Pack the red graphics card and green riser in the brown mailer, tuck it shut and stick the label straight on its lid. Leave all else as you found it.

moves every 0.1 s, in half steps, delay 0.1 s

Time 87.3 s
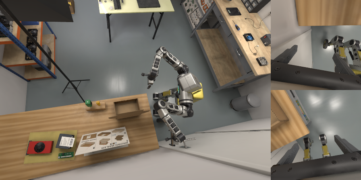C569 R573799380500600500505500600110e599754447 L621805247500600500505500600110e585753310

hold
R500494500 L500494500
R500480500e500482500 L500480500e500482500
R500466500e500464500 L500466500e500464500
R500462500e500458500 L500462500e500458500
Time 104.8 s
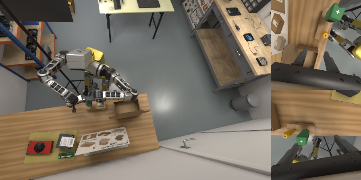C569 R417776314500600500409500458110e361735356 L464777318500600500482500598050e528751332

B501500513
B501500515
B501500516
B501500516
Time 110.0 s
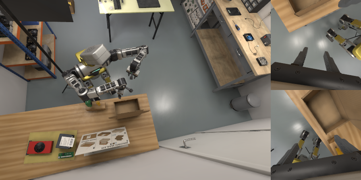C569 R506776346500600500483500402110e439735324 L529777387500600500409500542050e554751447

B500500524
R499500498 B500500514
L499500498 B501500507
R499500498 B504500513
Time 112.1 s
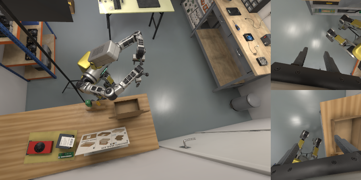C569 R537776374500600500525500403110e485735326 L541777421500600500400500501050e540751486

R487488480502494499500
R470474460504488495500
R453462438504484492500
R440456422506482491500
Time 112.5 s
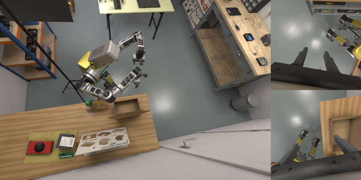C569 R533773368503600502530501405110e482734320 L541777421500600500400500501050e540751486

R431456416505480489500e423494407
R426462415504480488500e412498412
R420468414500484486500
R417476413499488484500
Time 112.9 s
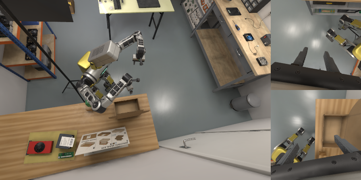C569 R517764349512599506544500410110e465734300 L541777421500600500400500501050e540751486

R416486414499492484500
R413496414496496483500
R411504415494502484500e374536450
R412512417494508484500e366542462
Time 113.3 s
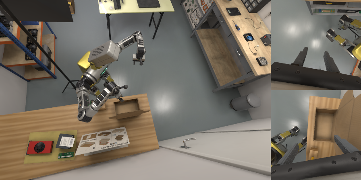C569 R499761330526597504547492412110e442740285 L541777421500600500400500501050e540752486

R414522416496514483500
R416530414496520483500
R417532413494526484500
R419534412494530487500
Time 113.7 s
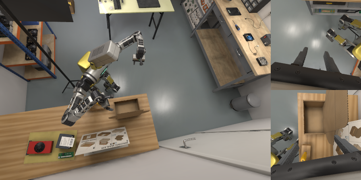C569 R480766312539592497534483408110e411752279 L541777421500600500400500501050e540752486

R421534411496532491500
R421534408496534493500
R418532408496536498500
R416532407496536501500e424542559
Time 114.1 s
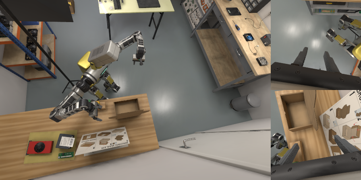C569 R462774292543589484509478403110e383765288 L541777421500600500400500501050e540751486

R416530407495534503500e439538553
R412528410497532507500e453526549
R409530415498530511500e460520544
R404530418497526514500
